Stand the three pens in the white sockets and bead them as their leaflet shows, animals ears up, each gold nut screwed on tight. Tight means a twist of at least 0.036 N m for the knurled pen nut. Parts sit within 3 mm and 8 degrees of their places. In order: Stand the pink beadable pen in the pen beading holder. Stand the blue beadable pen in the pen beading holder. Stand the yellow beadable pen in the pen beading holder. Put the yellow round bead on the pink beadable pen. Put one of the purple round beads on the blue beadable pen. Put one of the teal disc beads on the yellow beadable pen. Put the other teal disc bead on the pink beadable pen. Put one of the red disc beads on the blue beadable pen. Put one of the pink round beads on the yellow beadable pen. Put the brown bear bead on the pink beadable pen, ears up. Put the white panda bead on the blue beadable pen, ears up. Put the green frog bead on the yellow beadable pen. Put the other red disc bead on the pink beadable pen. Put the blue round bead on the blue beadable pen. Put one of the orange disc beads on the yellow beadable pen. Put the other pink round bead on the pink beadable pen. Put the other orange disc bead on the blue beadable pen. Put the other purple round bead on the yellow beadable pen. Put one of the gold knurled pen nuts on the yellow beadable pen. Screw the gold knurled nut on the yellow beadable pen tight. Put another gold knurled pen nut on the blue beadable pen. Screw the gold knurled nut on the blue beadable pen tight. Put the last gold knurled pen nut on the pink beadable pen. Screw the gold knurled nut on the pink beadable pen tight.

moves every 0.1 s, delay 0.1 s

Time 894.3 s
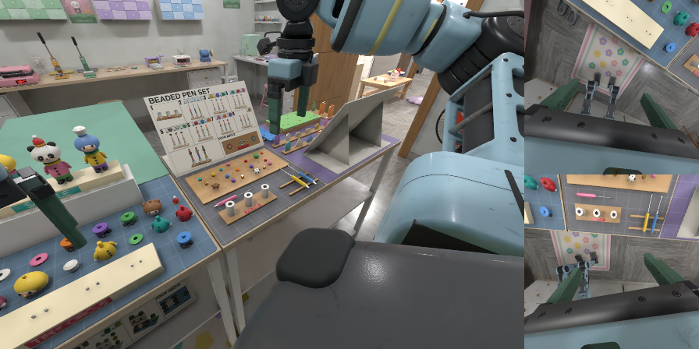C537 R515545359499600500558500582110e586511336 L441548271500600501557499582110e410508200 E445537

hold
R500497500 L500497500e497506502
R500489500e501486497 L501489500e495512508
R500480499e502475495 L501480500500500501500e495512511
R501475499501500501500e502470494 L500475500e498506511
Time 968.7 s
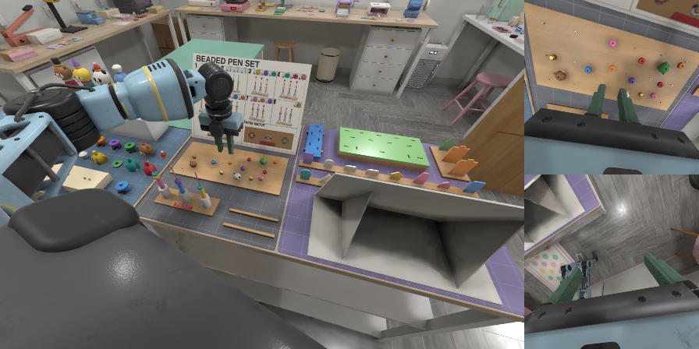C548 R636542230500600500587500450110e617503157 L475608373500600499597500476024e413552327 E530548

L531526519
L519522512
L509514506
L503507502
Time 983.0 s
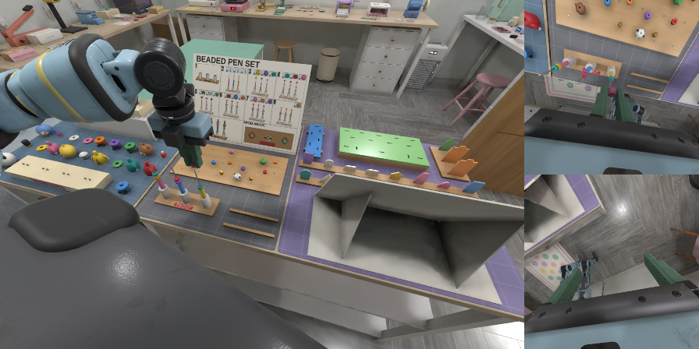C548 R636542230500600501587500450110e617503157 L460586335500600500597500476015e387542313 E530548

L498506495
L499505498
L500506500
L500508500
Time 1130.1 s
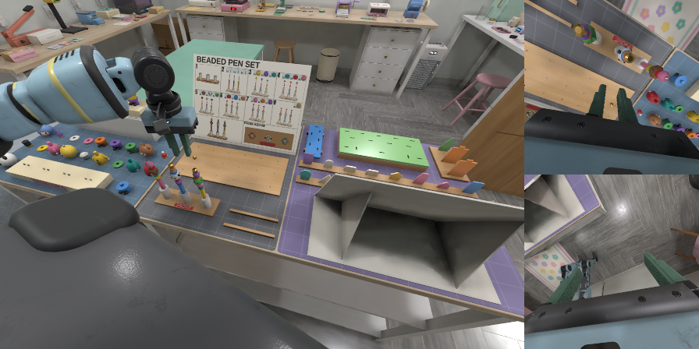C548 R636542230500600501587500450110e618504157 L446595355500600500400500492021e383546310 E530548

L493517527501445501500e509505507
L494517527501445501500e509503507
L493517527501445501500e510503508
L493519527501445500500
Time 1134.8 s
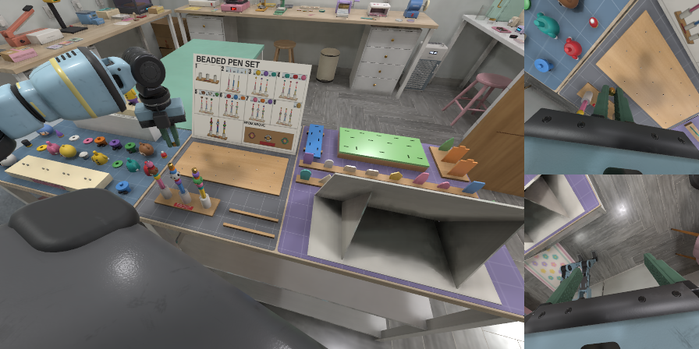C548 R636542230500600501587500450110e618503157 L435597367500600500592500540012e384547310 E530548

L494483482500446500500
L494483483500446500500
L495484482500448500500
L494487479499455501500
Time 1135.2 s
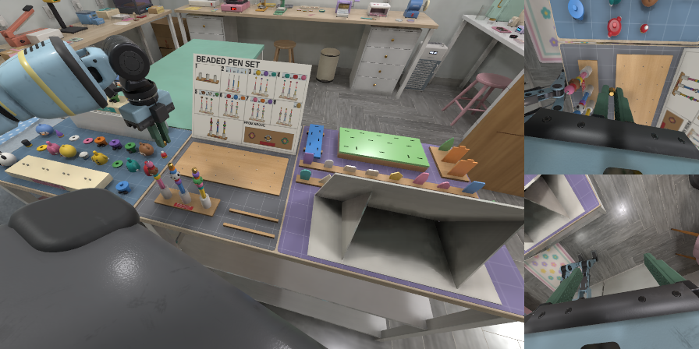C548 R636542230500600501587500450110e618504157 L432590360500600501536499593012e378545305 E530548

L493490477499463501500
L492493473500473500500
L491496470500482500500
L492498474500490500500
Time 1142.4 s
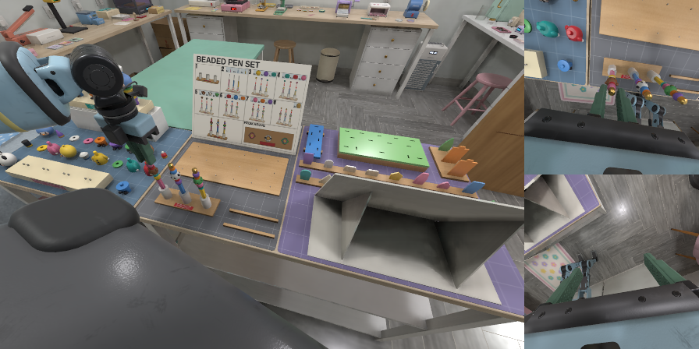C548 R636542230500600501587500450110e618504157 L428590342500600500597500477019e369540293 E530548

L500500500501442500500
L500500500500442501500
L500500500500443501500
L501500500500443501500
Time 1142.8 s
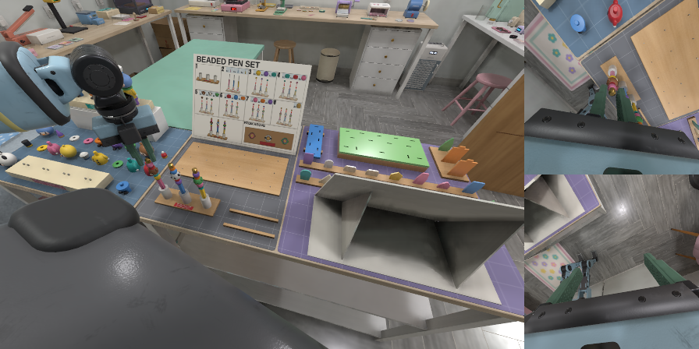C548 R636542230500600501587500450110e618504157 L428590342500600499581500559019e369539293 E530548

L500500500501443500497
L500500500501459500500
L500500500500482500497
hold
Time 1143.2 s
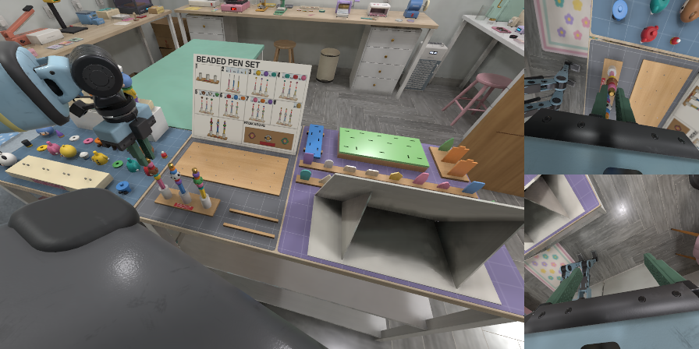C548 R636542230500600501587500450110e618504157 L428590342500600500526500597012e369539292 E530548

L500500500500500500497
hold
L500500500500501500500
L500500500500517500500
L500500500500540500500
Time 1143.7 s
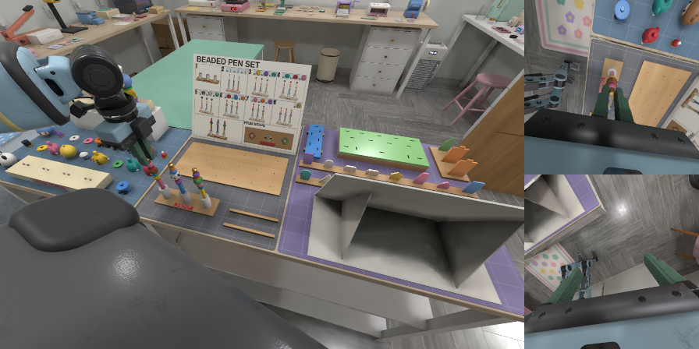C548 R636542230500600501587500450110e618504157 L428590342500600500526500597012e369539292 E530548

L500500500500554500500
L500500500500557499500
L500500500499558499500
L499500500499558500500
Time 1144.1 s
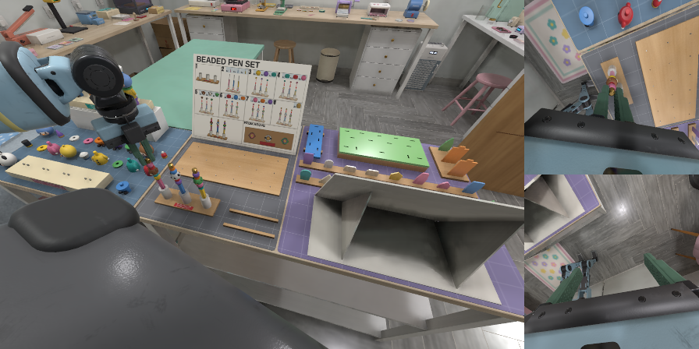C548 R636542230500600501587500450110e618504157 L428590342500600500582500558012e369539292 E530548

L500500500500558500500
L500500500500558499500
L500500500499558499500
Re500499500 L500500500499557499500e500504500
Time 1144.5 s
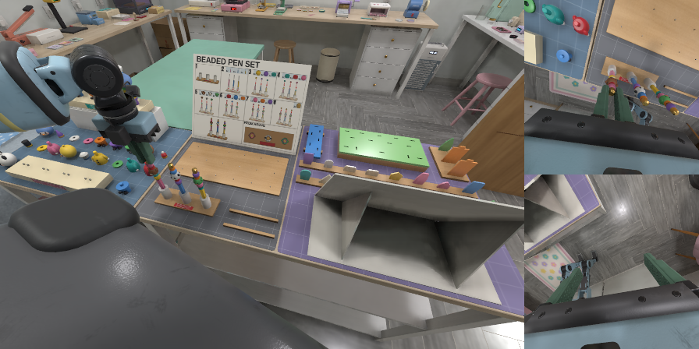C548 R636542230500600501587500450110e618504157 L428590342500600500597500476012e369539292 E530548

L500500500500557499500
L500500500500562499500
L500501499500561500500
L500500500500558500500
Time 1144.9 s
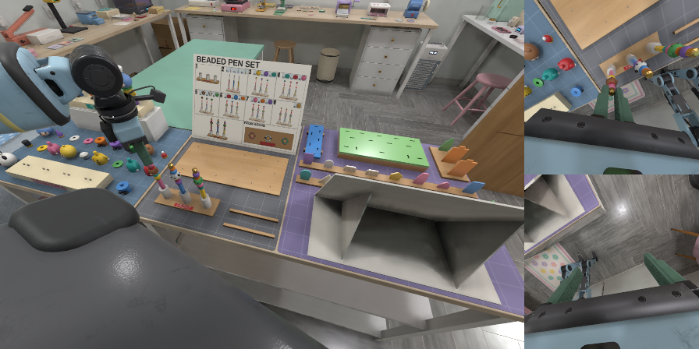C548 R636542230500600501587500450110e618504157 L428590342501600500546500411012e369540292 E530548

L500500500500558499500
L500500500500558499500
L500500500500557500500
L500500500500557500500
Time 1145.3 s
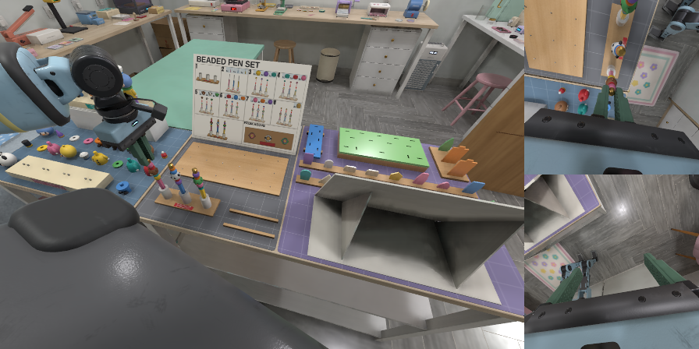C548 R636542230500600501587500450110e618504157 L428590342500600500462500407012e369540292 E530548

L500500500499558499500
L500500500499558499500
L500500500500558499500
L500500500500558499500
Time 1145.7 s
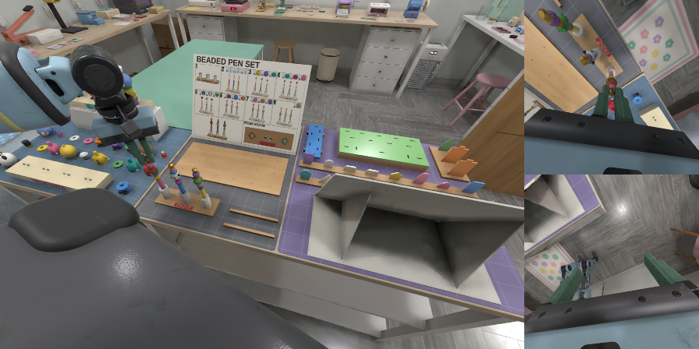C548 R636542230500600501587500450110e618504157 L428590342500600500405500468012e369539293 E530548

L500500500500557500500
L500500500500543500500
L500500500500520500500
hold
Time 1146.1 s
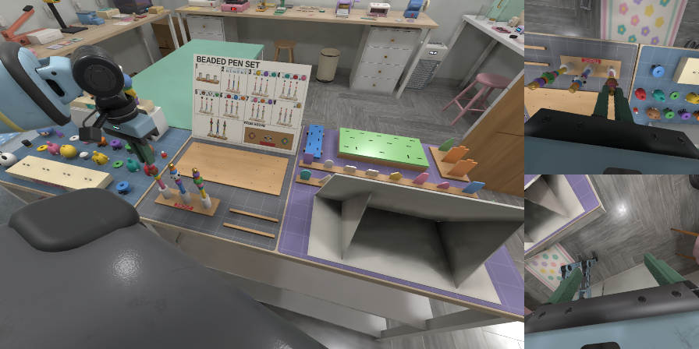C548 R636542230500600501587500450110e618504157 L428590342500600500410500543012e369539293 E530548

hold
L500500499500500500507
hold
L500500500
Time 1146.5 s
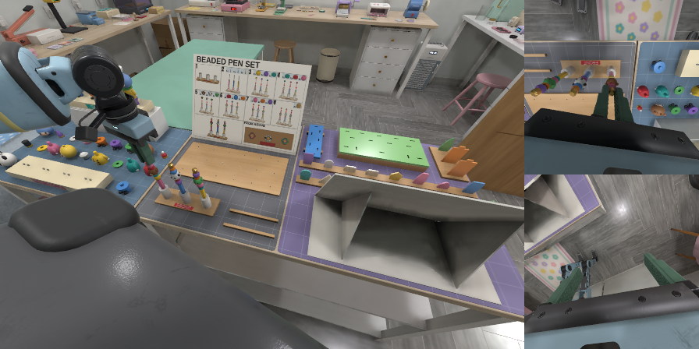C548 R636542230500600501587500450110e618504157 L428590342500600500412500547014e369539293 E530548

hold
L500500500500494500500
L500500500500474500500
L500500500500454500500
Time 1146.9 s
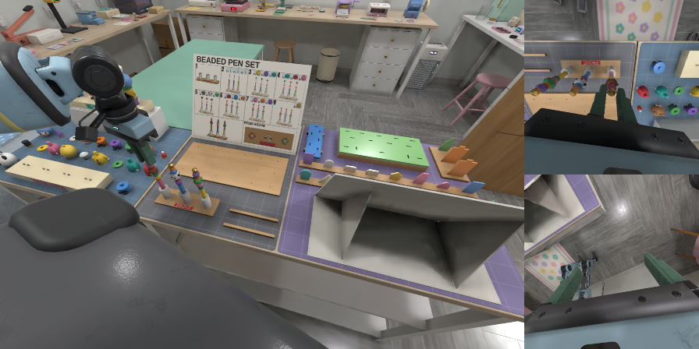C548 R636542230500600501587500450110e618504157 L428590342500600500410500544019e369539293 E530548

L500500500500444500500
L500500500500442501500
L500500500500442501500
L500500500500442501500
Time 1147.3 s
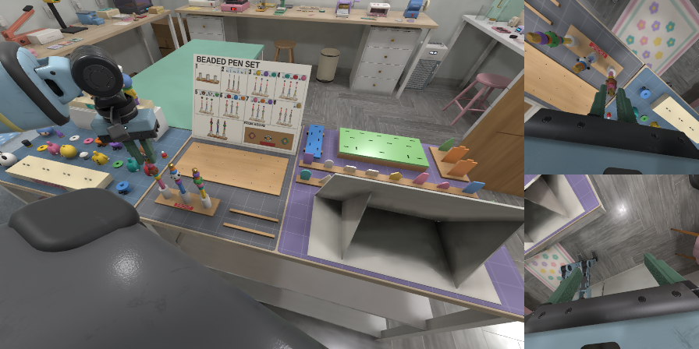C548 R636542230500600501587500450110e618504157 L428590342500600500405500470019e369539292 E530548

L500500500500442501500
L500500500501442501500
L500500500501443501500
L500499500500443500500
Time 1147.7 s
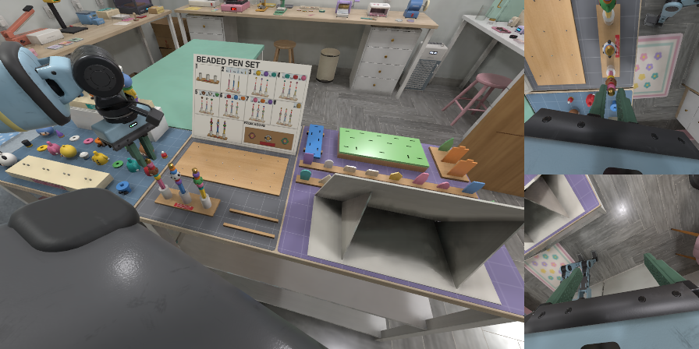C548 R636542230500600501587500450110e618504157 L428590342500600500460500408019e369539293 E530548

L500500500500442500500
L500500500500442501500
L500500500500442501500
L500500500500442500500
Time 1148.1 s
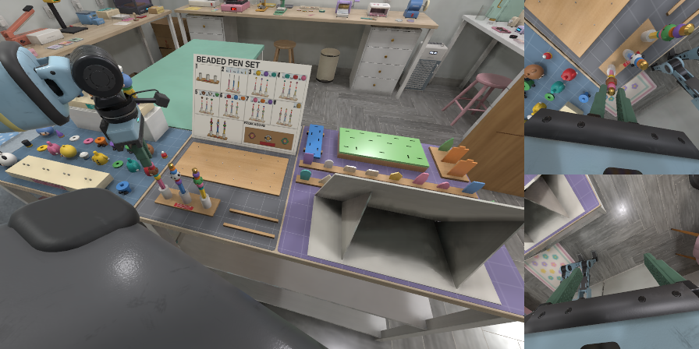C548 R636542230500600501587500450110e618504157 L428590342500600500543500410019e369539292 E530548

L500500500500442500500
L500500500500443501500
L500500500500443501500
L500500500500442501500
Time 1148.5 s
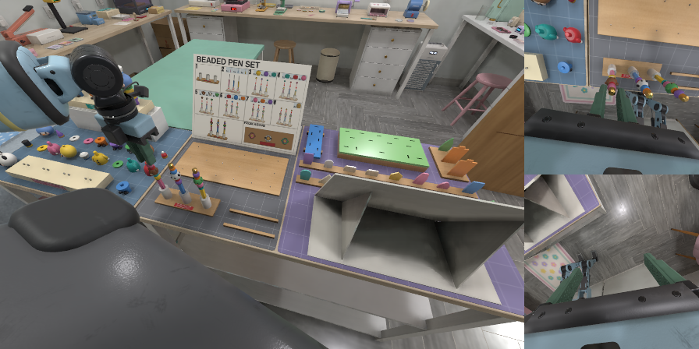C548 R636542230500600501587500450110e618504157 L428590342500600500596500473019e369539293 E530548

L500500500501442501500
L500500500501442501500e500503500
L500500500500442500500
L500500500500442500500
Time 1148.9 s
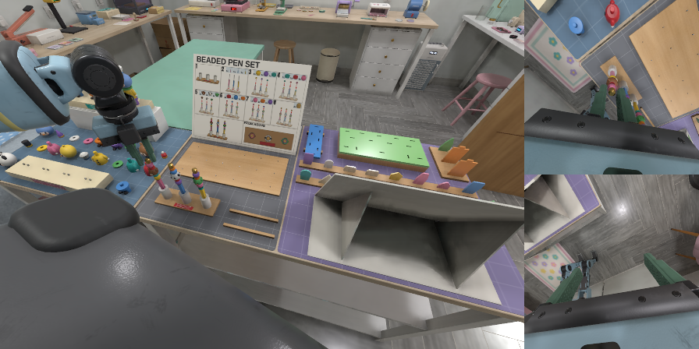C548 R636542230500600501587500450110e617504157 L428590342500600500583500555019e369538292 E530548

L500499500501446500497
L500500500500466501500
L500500500500488500497
hold
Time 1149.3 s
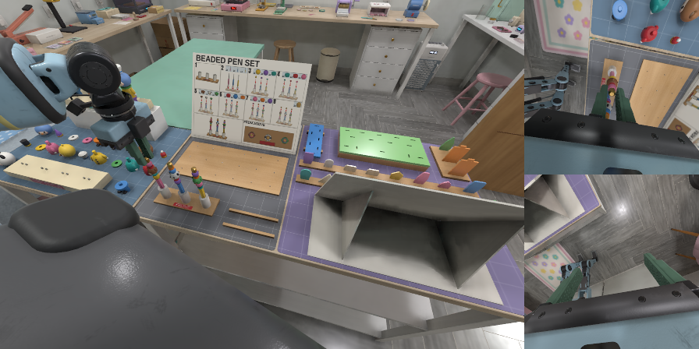C548 R636541230500600501587500450110e617503157 L428589342500600500527500596016e369538292 E530548

L500500500500500500497
hold
L500500500500504500500
L500500500500524500500
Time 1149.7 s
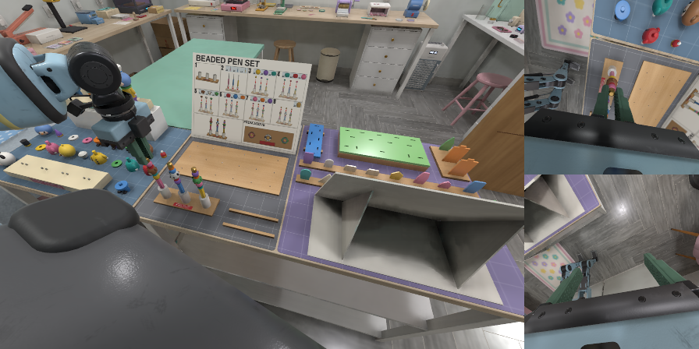C548 R636541230500600501587500450110e617503157 L428589342500600500525500597012e369538292 E530548

L500500500500545500500
L500500500500556499500
L500500500499558499500
L500500499499558500500
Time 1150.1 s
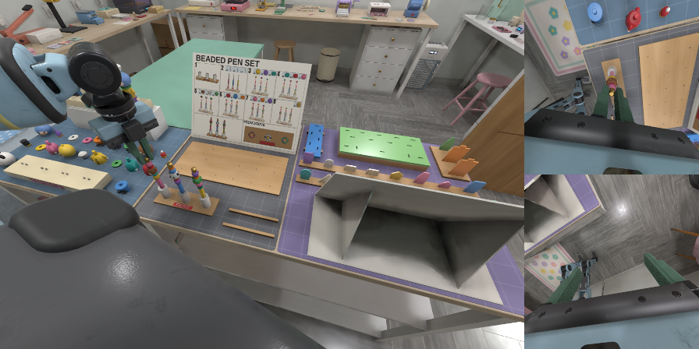C548 R636541230500600501587500450110e617503157 L428589342500600500572500569012e368538292 E530548

L500500500500558500500
L500500500500558499500
L500500500500558499500
L500500500500558499500
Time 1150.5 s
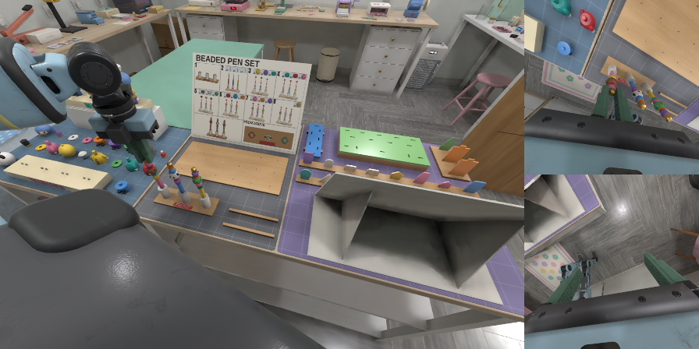C548 R636541230500600501587500450110e617503157 L428589342500600500600500491012e368537292 E530548

L500501500499557500500
L500501500499557500500
L500501500500558499500
L500501500500558499500
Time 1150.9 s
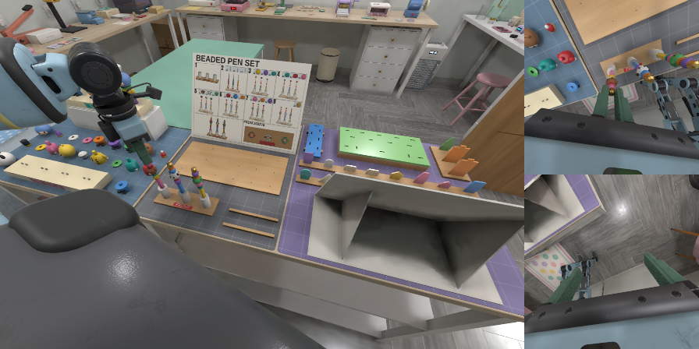C548 R636541230500600501587500450110e617503157 L428589342500600500558500419012e369537292 E530548

Re501500500 L500501500500558500500e500504501
L500501500500558500500
L500500500500560499500
L500500499499559499500
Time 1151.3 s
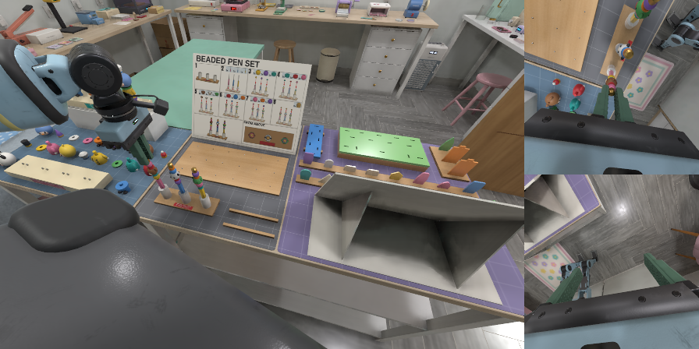C548 R636542230500600501587500450110e618504157 L428590342500600500478500402012e369538292 E530548

L500501500499558500500
L500501500500558500500
L500500500500558499500
L500500500500558499500
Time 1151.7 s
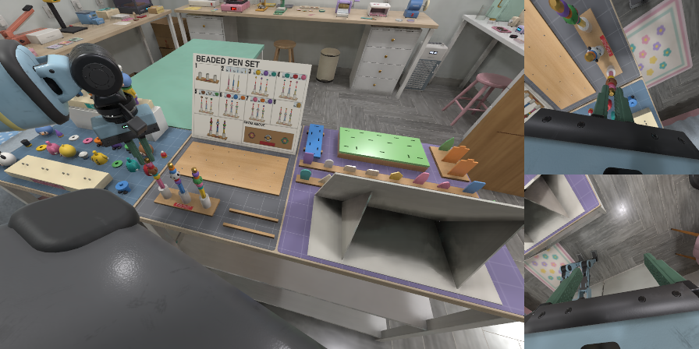C548 R636542230500600501587500450110e618504157 L428590342500600500411500454012e369538292 E530548

L500500500500558499500
L500500500500555500500
L500500500500536500500
L500500500500514500500
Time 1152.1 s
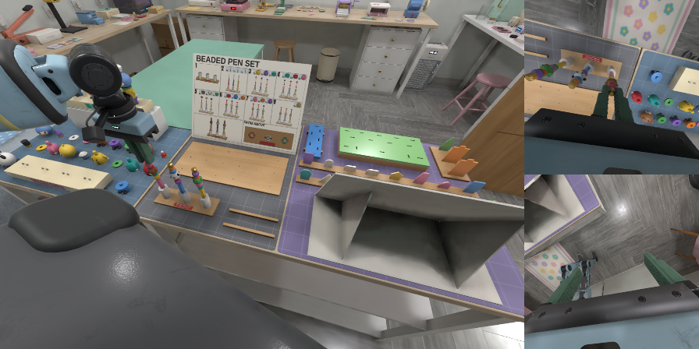C548 R636542230500600501587500450110e618504157 L428590342500600500406500535012e369538292 E530548

hold
hold
L500500500500500500507
hold
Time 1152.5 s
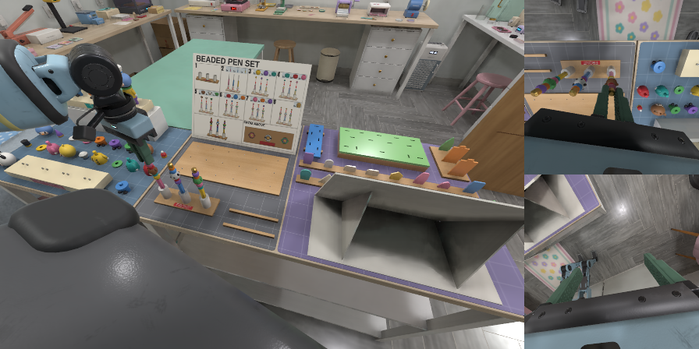C548 R636542230500600501587500450110e618504157 L428590342500600500412500547012e369538292 E530548

L500500500500497500500
L500500500500478500500
L500500500500456500500
L500500500500445500500
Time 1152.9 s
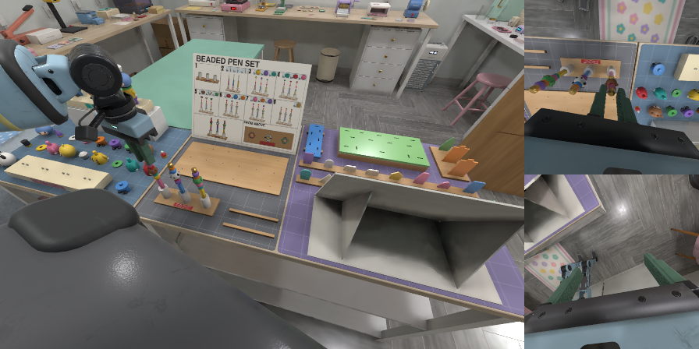C548 R636542230500600501587500450110e618504157 L428590342500600500406500535019e369538292 E530548

L500500500500443500500
L500500500500442501500
L500500500500442501500
L500500500500442501500
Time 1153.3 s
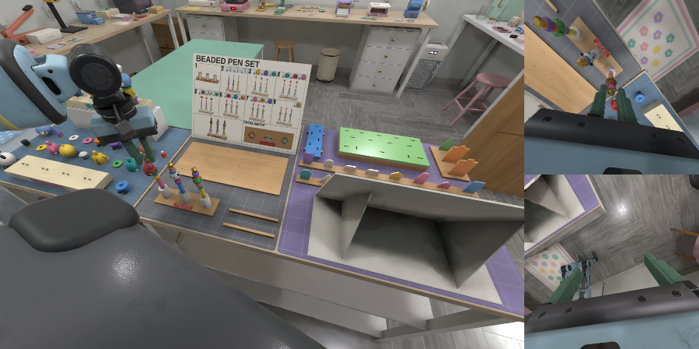C548 R636542230500600501587500450110e618504157 L428590342500600500411500454019e369538292 E530548

L500500500500442501500
L500500500500443501500
L500500500501443500500
L500500500501442500500
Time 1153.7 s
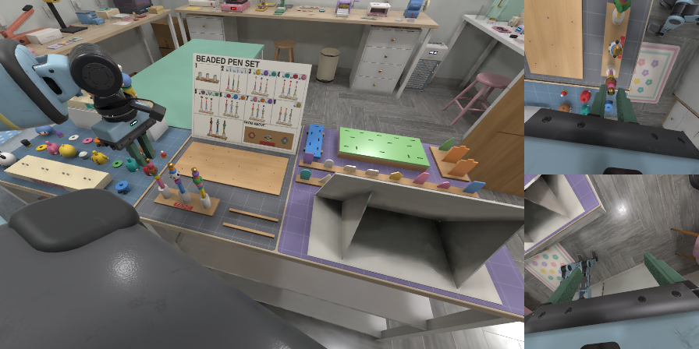C548 R636542230500600501587500450110e618504157 L428590342500600500476500403019e369538292 E530548

L500500500500442501500
L500500500500442501500
L501500500500442500500
L500500500500442500500
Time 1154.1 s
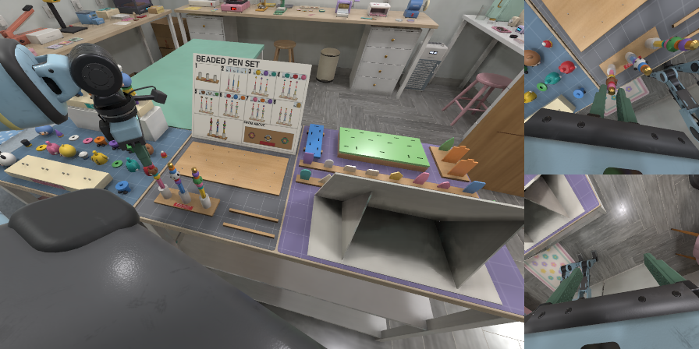C548 R636542230500600501587500450110e618504157 L428590342500600500558500418019e369537292 E530548

L500500500500442501500
L500500500500442501500
L500500500500443500500
L500500500501443500500e499502500
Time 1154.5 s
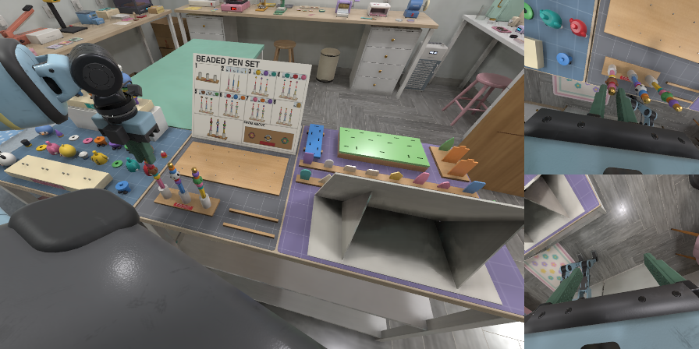C548 R636542230500600501587500450110e618504157 L428590342500600500600500490019e369537292 E530548

L500500500500442501500
L500499500500442501500
L500500500500442501500
L500500500501444501496
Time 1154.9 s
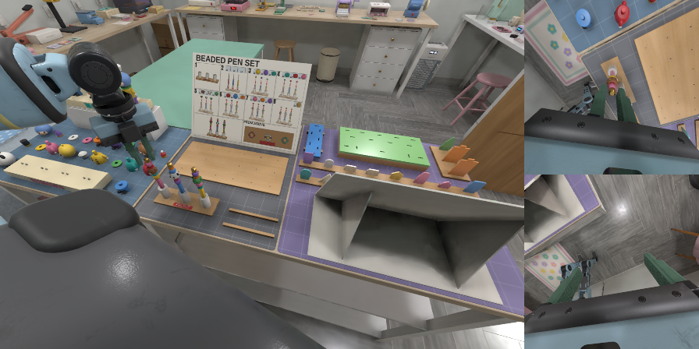C548 R636541230500600501587500450110e618504157 L428589342500600500573500569019e369538292 E530548

L500500500500462500500
L500500500500484500496
hold
L500500500500500500497
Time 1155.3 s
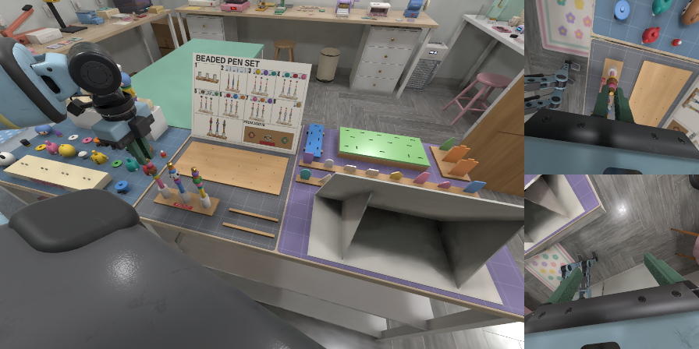C548 R636541230500600501587500450110e618504157 L428589342500600500525500597012e369537292 E530548

hold
L500500500500502500497
L500500500500519500500
L500500500500542499500
L500500500500555499500
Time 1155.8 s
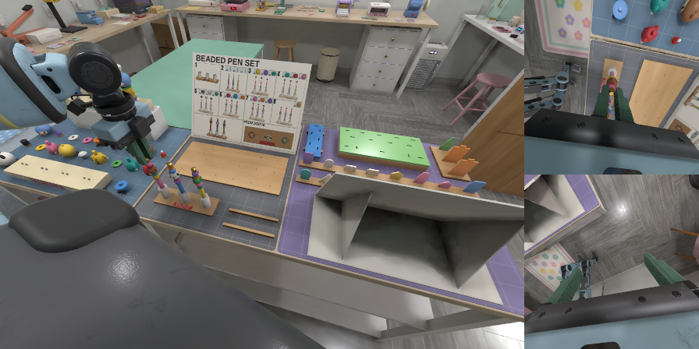C548 R636541230500600501587500450110e618504157 L428589342500600500536500593012e369537292 E530548

L500500500500558499500
L500500500500558500500
L500500500500558500500
L500500500499558499500
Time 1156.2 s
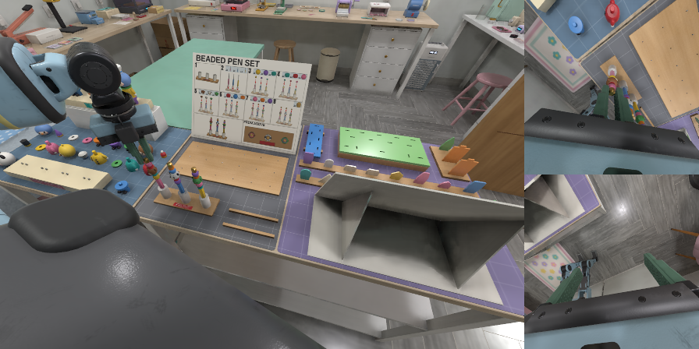C548 R636541230500600501587500450110e618504157 L428589342500600500593500537012e368537292 E530548

L500501500499558499500
L500501500500558499500
L500500500500558499500
L500501500500558500500
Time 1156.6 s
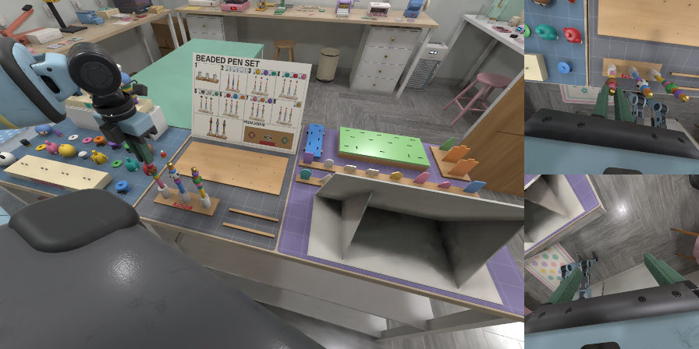C548 R636541230500600501587500450110e618504157 L428589342501600500588499453012e368537292 E530548

L500501500500558500500
Re501500500 L500501500499558500500e500504501
L500501500499557499500
L501501500500558499500
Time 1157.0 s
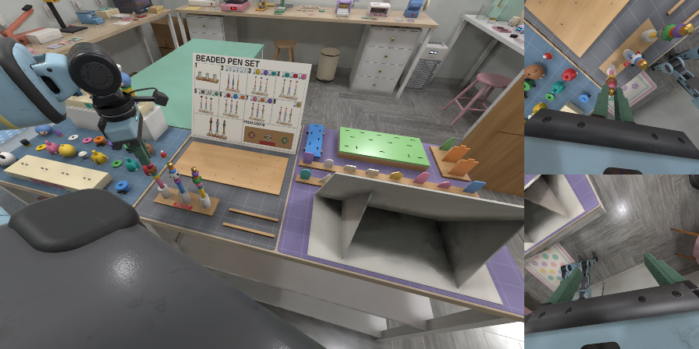C548 R636541230500600501587500450110e618504157 L428589342500600500523500403012e369538292 E530548

L500501499500558500500
L500501500500558500500
L500501500499558499500
L500501500499558499500
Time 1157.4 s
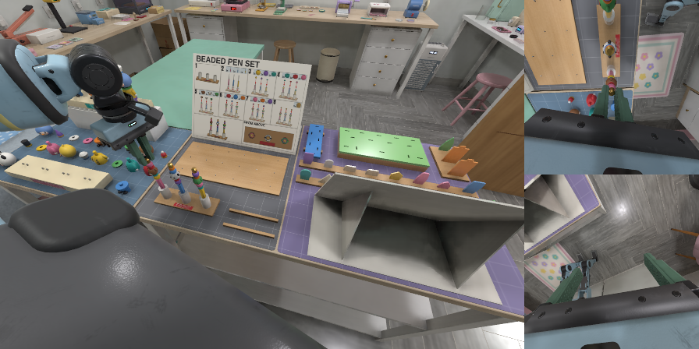C548 R636542230500600501587500450110e618504157 L428590342500600500441500419012e369538292 E530548

L500500500500558499500
L500500500500558500500
L500500500500556500500
L500500500500539499500
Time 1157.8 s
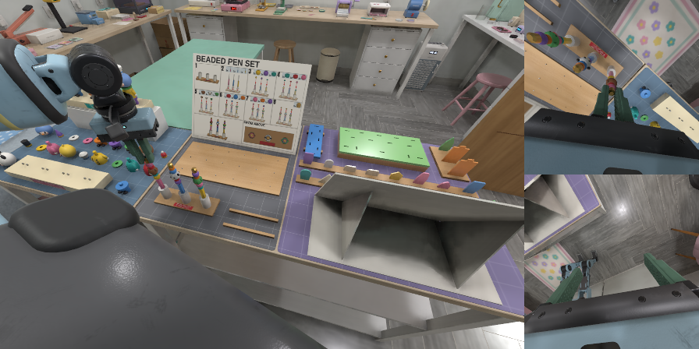C548 R636542230500600501587500450110e618504157 L428590342500600500400500491012e369538292 E530548

L500500500500517499500
hold
hold
L500500500500513500500
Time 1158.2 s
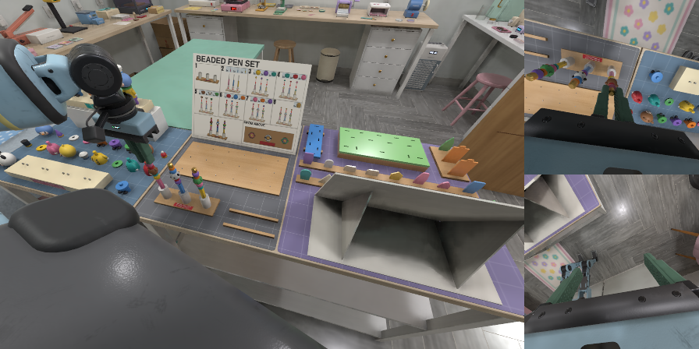C548 R636542230500600501587500450110e618504157 L428590342501600500404501527012e369537292 E530548

L500500500500524500500
L500500500500519500500
hold
hold
